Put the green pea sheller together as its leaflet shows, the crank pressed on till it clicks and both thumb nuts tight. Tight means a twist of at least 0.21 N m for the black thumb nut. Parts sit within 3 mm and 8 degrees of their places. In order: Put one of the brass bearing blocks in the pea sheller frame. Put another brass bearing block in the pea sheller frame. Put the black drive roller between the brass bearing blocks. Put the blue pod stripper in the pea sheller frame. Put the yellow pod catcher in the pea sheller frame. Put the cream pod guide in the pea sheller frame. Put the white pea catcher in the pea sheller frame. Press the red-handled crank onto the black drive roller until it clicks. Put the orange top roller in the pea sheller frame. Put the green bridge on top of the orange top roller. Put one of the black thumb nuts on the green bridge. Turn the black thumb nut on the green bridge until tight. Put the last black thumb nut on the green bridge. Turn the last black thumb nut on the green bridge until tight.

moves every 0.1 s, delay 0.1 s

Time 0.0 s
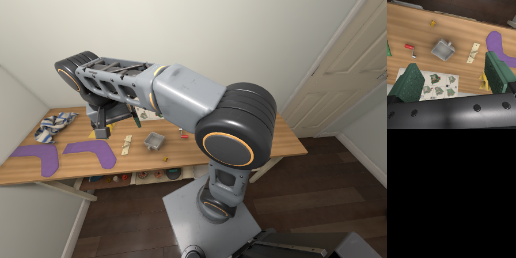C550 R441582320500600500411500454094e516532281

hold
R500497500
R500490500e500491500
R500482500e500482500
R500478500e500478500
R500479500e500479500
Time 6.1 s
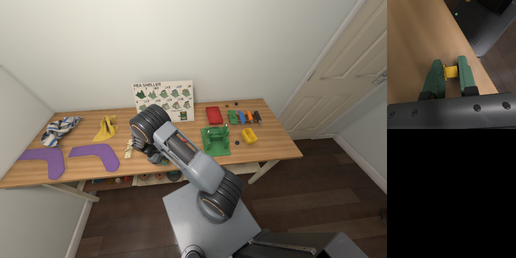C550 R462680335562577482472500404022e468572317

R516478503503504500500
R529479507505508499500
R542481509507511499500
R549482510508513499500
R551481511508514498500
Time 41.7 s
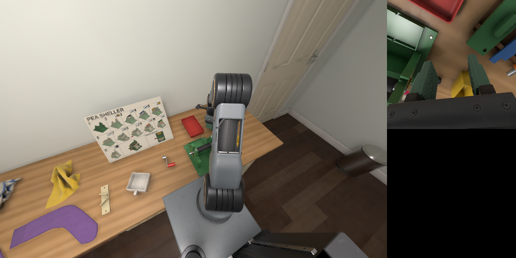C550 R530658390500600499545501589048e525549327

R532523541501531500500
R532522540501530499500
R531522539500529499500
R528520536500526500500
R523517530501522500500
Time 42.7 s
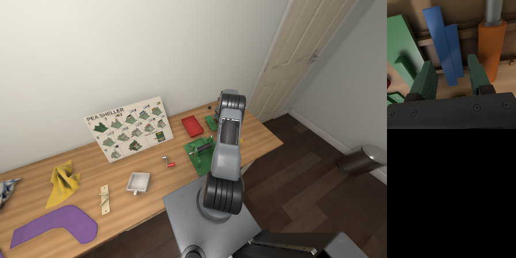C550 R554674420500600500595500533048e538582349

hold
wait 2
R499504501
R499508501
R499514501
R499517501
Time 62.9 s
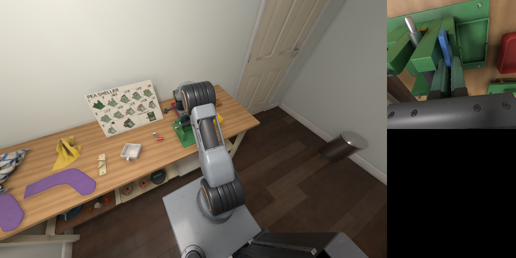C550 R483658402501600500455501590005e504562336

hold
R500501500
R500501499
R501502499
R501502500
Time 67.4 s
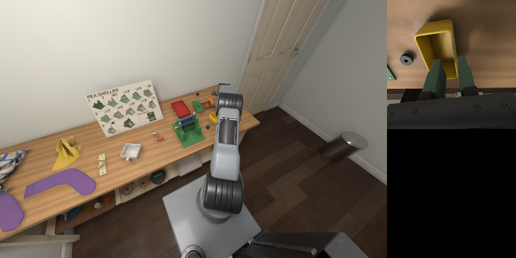C550 R549664425499600500582501557022e535581349

hold
R500500500500500500500
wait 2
R499505500
R499511499
R499517499
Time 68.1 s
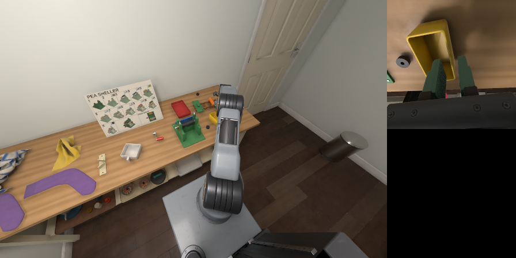C550 R550666425500600500583500555022e536582349

R500520499
R500518500
R500513500
R500506500
hold
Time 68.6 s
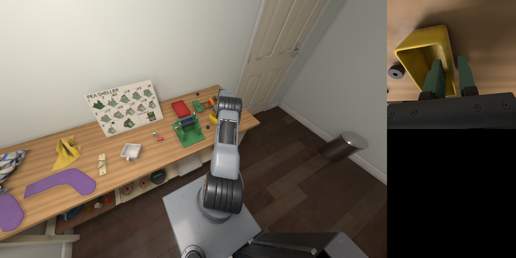C550 R550674425500600500583500555022e536586351

R500500500
R500500500500500500478
hold
hold
hold
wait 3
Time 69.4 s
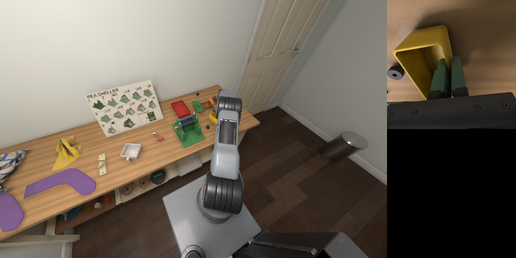C550 R550675425500600500583500555003e536587351

hold
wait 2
R500494500
R499488500
R495483502500497500500
R488481504499493500500
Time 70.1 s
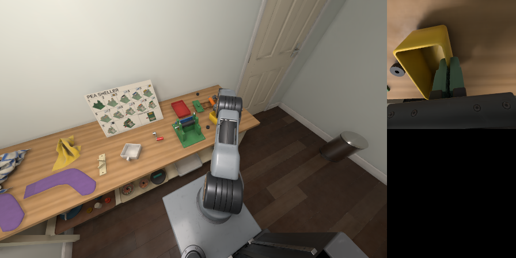C550 R550671425500600500583500555002e536585350

R477486508500486500500
R466493512500479500500
R456496515500473500500
R451495517500470500500
R448494514500468500500
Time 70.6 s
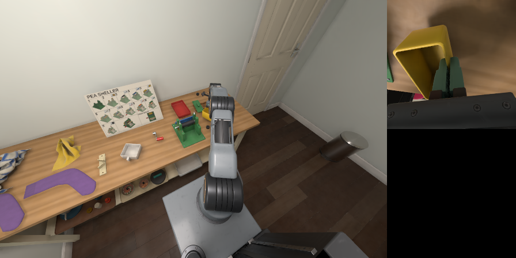C550 R533666431500600500558500581002e529586351

R447494509500467500500
R446494502500467500500
R447494496500467500500
R447494490500468500500
R449495486500469500500
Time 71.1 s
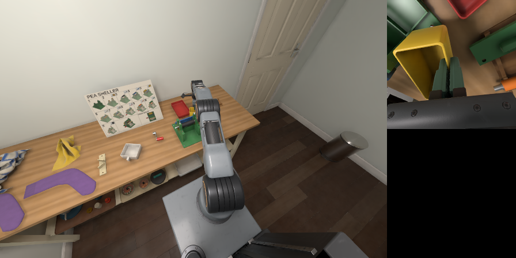C550 R505663433501600500500500600002e515591353

R453495485500471501500
R458497485500475501500
R467505483500483500500
R476513482500491500500
R485513485
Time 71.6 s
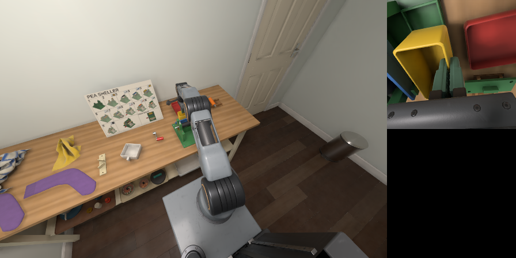C550 R483663425501600500458500591002e504585349

R492510489
R497505494
hold
hold
hold
R501501500499499500500
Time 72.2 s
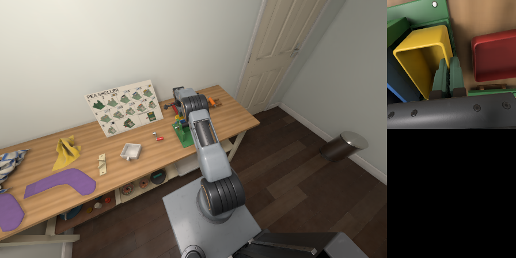C550 R479667421500600501456500590002e501582347

R501502501498499500500
R501505501
R500507500
R500508499
R500509500
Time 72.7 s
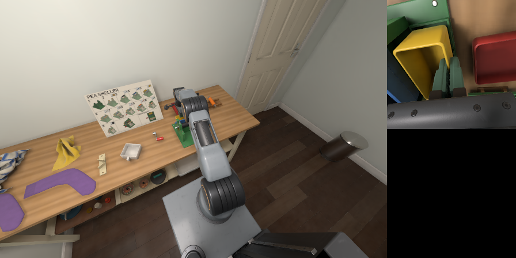C550 R480669421500600499456501590002e501584348

R500509500
R500507500
R500504500
R500501500
hold
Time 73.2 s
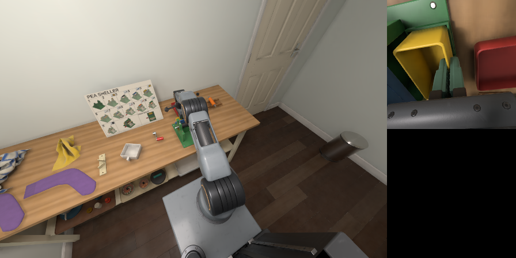C550 R479673421500600499456501590002e501587349

hold
R500501500500500500512
hold
hold
hold
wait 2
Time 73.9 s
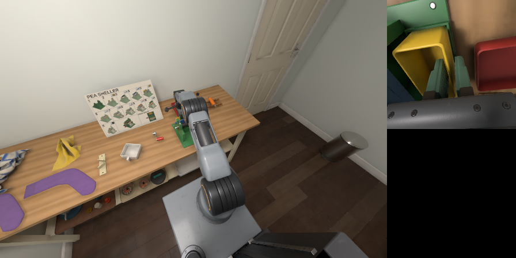C550 R479673421500600499456501590014e501587349

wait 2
R500493500
R500485500
R500475500
R499469500
R496468497
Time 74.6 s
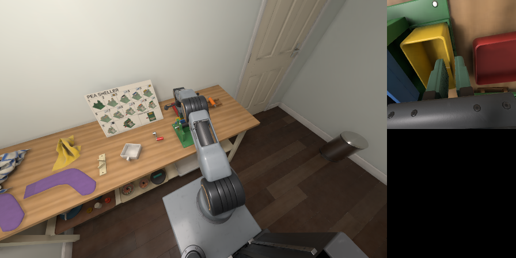C550 R479667421500600499456501590014e501583347

R491474493500501501500
R479486485500503503500
R467497478500504504500
R458503472500505505500
R454505469500505506500
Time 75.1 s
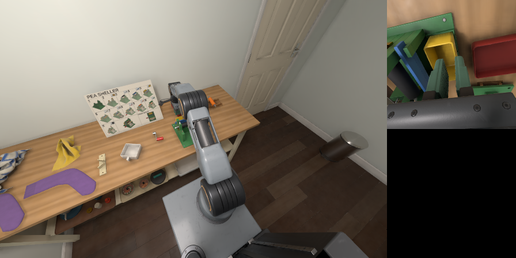C550 R471656415496600499459499591014e499574342

R454506468500505506500
R453506467499506506500
R453505468499506506500
R453505468500506506500
R453505468499506506500
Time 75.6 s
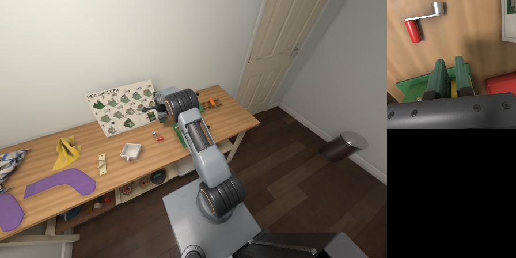C550 R446659398486599500469496595014e489569334

R453505468499505506500
R453506468499505506500
R454506468499506506500
R453505467499506506500
R454505468499505506500
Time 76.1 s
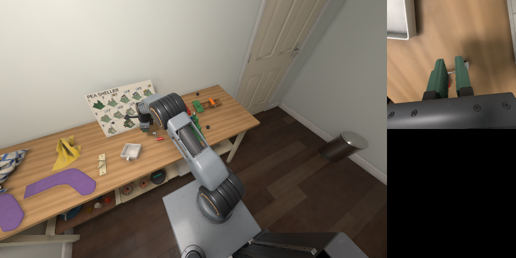C550 R420662381475597501480494598014e479569327

R453505468498505507500
R452505468498505507500
R453505468499505506500
R453505467499505506500
R453505467498506506500
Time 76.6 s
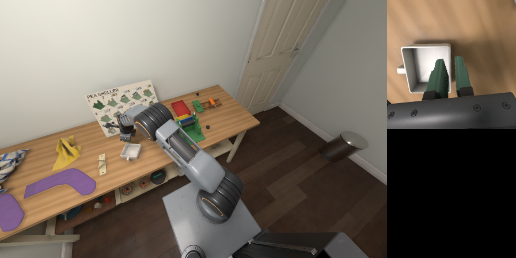C550 R394665364465594502491495599014e468573319

R454505468498505506500
R453505468498505507500
R455505469498505507500
R457505470498505506500
R463504474498504505500
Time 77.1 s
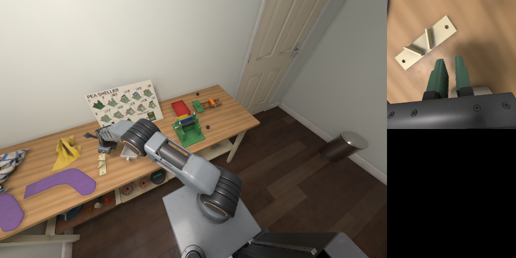C550 R369668347455589502501498600014e457584311

R473503481499503504500
R483501489
R492500496499501501500
R498500500499500501500
hold
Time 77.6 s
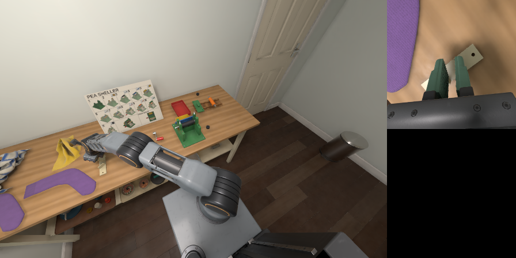C550 R356670338451587503506500600014e452593306

hold
R501505502
R502511503
R503518504
R502521503501500500500
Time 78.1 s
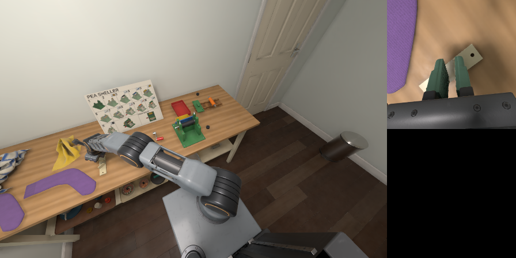C550 R357672339450587502506501600014e452594307

R501519501
R500513500
R500507500
hold
hold
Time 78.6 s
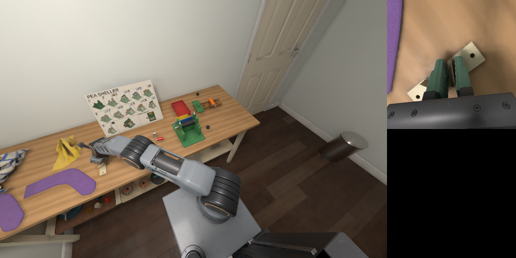C550 R357680339450587503506500600014e452600307

R500500500500500500486
R500500500
hold
hold
hold
hold
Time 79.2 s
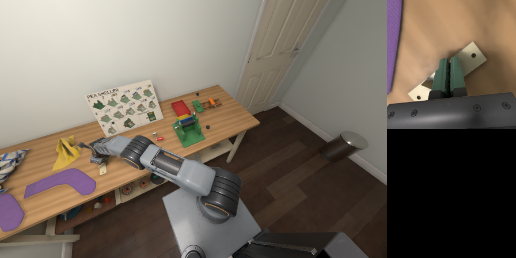C550 R357680339450587503506500600003e452600307

R500493500
R501487500
R507481501500498499500
R515480504500495498500
R528481508501491497500
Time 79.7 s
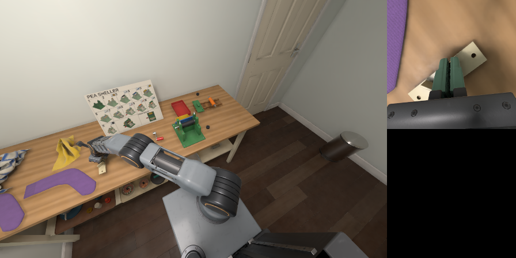C550 R358676339451587503505499600003e452595307

R541484511502487496500
R548485513502485495500
R551485514501484495500
R553485514501483495500
R553485513501483496500
